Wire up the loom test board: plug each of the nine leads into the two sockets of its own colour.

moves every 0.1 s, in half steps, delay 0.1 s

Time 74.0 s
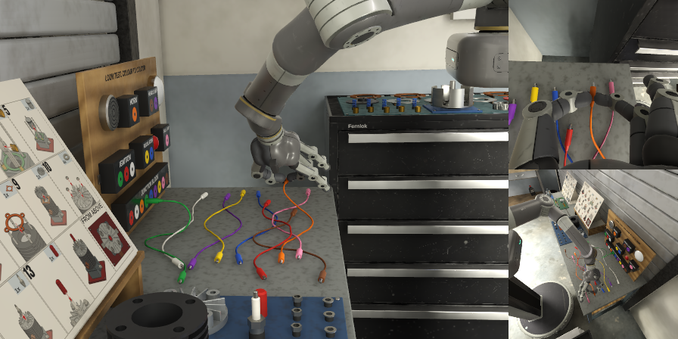C514 R517591587523574563597486482003t500485659i530595676m500511660r470594676e534493461

R521478438496484474500
R527478422498476474500
R529480406500470482500
R527482398500464494500
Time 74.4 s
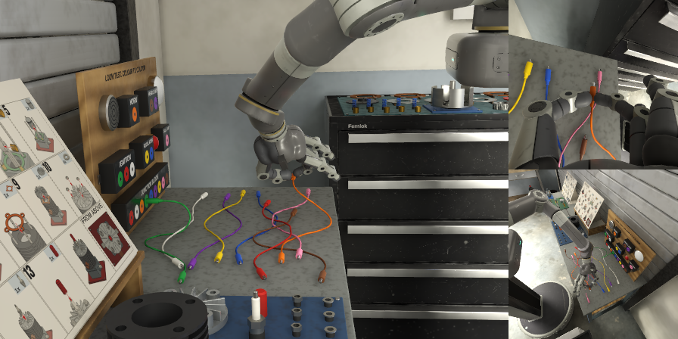C514 R522586572526571565595469497003t500485659i530595676m500511660r470594676e545488446

R511486392500460498500
R491488392502458500500
R471494390502454500500
R463496392500450500500
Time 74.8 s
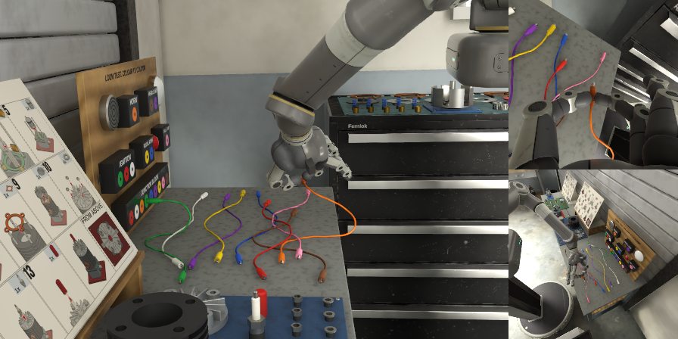C514 R522583548504571571591468527003t500485659i530595676m500511660r470594676e568480428

R461498401500452500500
R457498417500456500500
R445502441500460500500
R432504463500462500500
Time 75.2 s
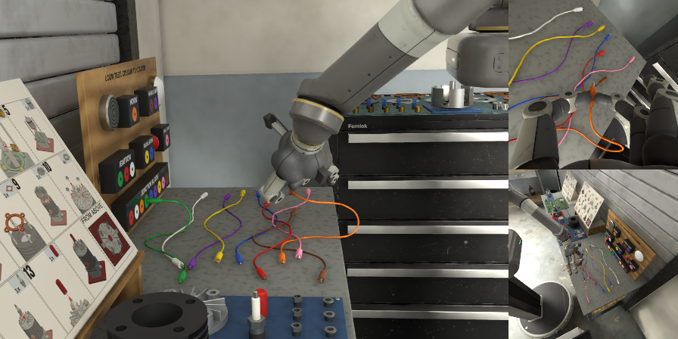C514 R512582528479570568575467557003t500485659i530595676m500511660r470594676e580474423

R418506485500460500500
R404508501498458500500
R394508509498456502500e371418592
R384506508498454502500
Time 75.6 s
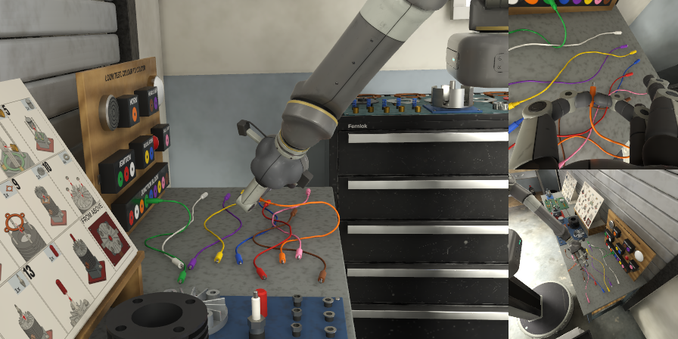C514 R493584525460570559554466577003t500485659i530595676m500511660r470594676e560461435

R384508504498454502500
R382508506498456502500
R392508509496464502500
R404506511496472502500
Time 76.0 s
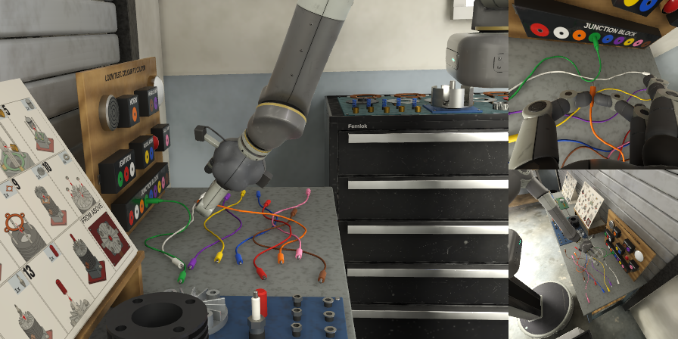C514 R467586526443570542526466591003t500485659i530595676m500511660r470594676e540455457

R424504509496480502500
R442504507496488500500
R460502507498494500500
R476502504
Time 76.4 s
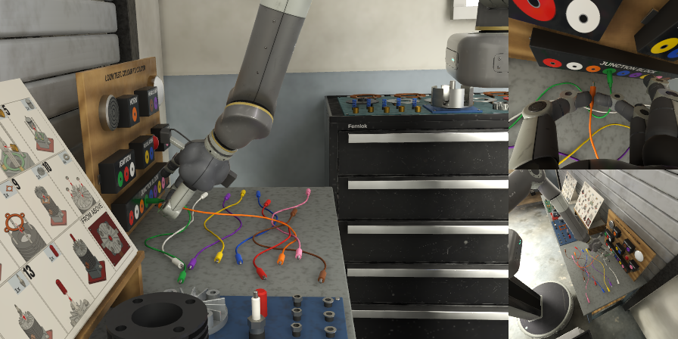C514 R451587527437571533514468594003t500485659i530595676m500511660r470594676e533454469

R488502502
hold
hold
hold
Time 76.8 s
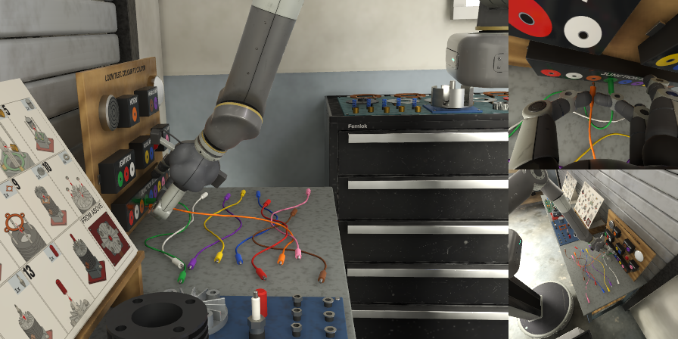C514 R449587527437571533513468594003t500485659i530595676m500511660r470594676e532455469

R496498500
R492498500
R490498502
R492498502
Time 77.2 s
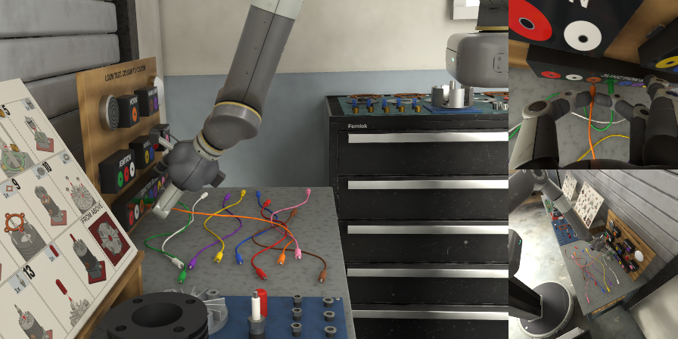C514 R447587527437571533514469594003t500485659i530595676m500511660r470594676e532455470

R492500502
R492500502
hold
R494498500
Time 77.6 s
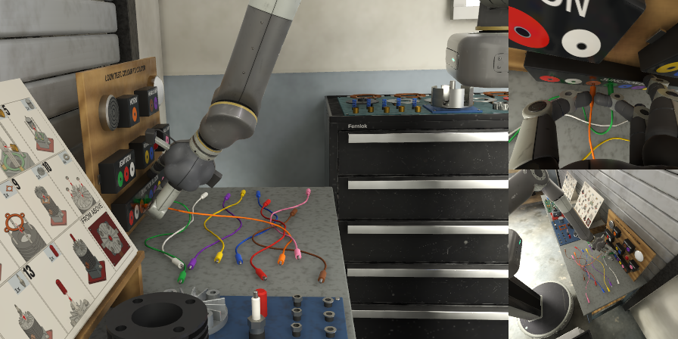C514 R446587527437571533514469594003t500485659i530595676m500511660r470594676e532456470

R492498502
hold
R494498502
hold
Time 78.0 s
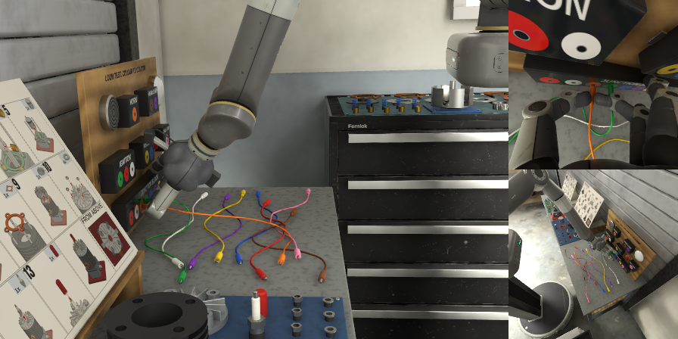C514 R446587527438571533514469594003t500485659i530595676m500511660r470594676e532456471

hold
R494496502
R492496502
R492496504
R492496504
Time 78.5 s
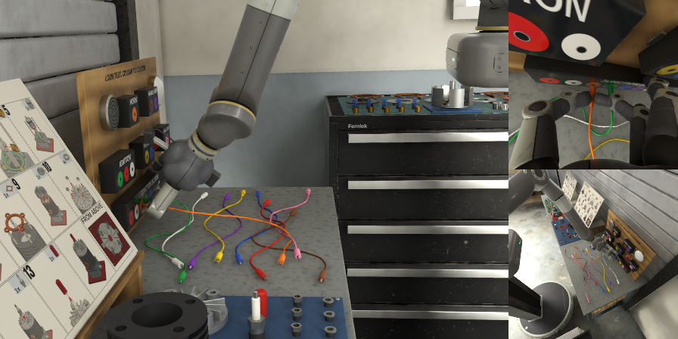C514 R445587527438571533514469594003t500485659i530595676m500511660r470594676e531455471

R490496504
R490496504500500502500
hold
hold
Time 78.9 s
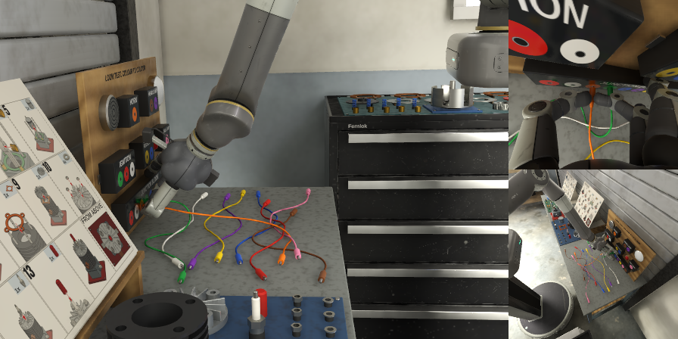C514 R445586528437571533514469594002t500485659i530595676m500511660r470594676e531455471

R498500502
R500500500t500519486m500473481
Rt500507496m500490495
Rt500499500m500501500
Rt500498500m500502500
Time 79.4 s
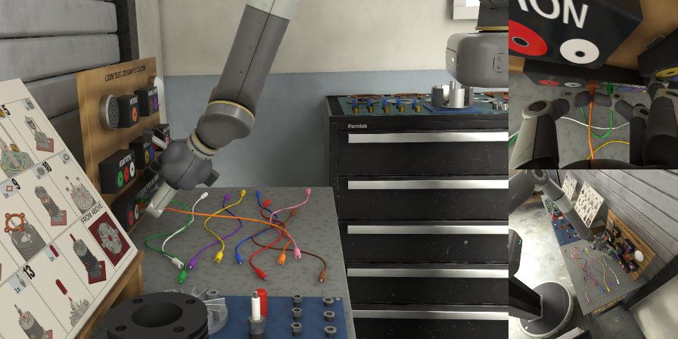C514 R445586528437571533514469594003t500485659i530595676m500510660r470594676e531455471

Rt500496500m500504500
Rt500495500m500505500
Rt500495499i500515492m500506500r500514493
Rt500497499r500520489
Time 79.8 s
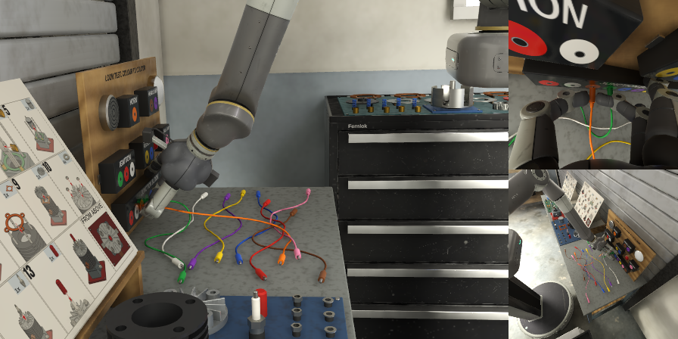C514 R445586528437570533514469594012t500480659i530597675m500515660r470597675e531456471

Rt500499499i500527482r500522486
Ri500521484r500516489
R500500502502500500500i500519485r500512491
R502506504510506506500i500518485
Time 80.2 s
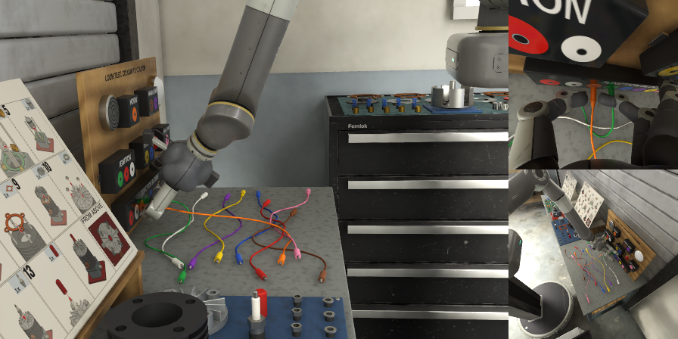C514 R445587528437571533514469594015t500479658i530617663m500518660r470621660e531456471

R504512504518510514500t500505500m500496500r500504496
R502516498520510514500i500503498m500495500
R498512500518510512500t500505500i500496504m500495500r500501499
R498506502512506508500t500504500m500498500
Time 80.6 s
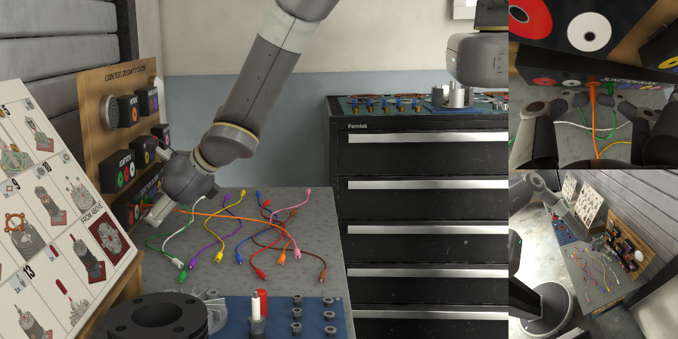C514 R445589529434560545524460588008t500483658i530628654m500515660r470621661e539474453

Rt500503498i500496504m500494497r500503497
Rt500511493i500494505m500480487r500499500
Rt500518487i500493506m500468476r500496504
Rt500520485i500493506m500466473r500494505
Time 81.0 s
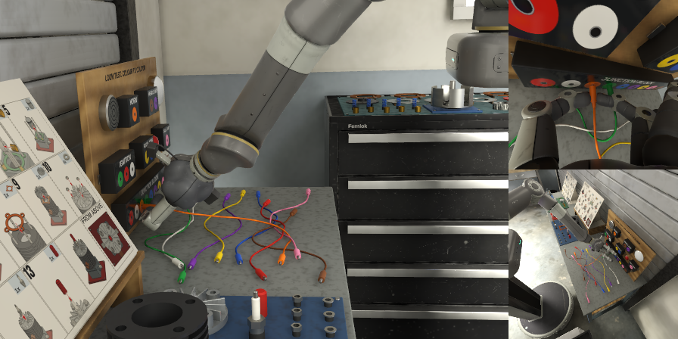C514 R445590529434558547525458587004t500485657i530621660m500513659r470618663e541478450

Rt500521485i500492506m500466474r500494505
R502500500500500498500t500521486i500492506r500493505
R502496500498500490500i500492506r500494504
R500492502498500484500i500492505r500495503
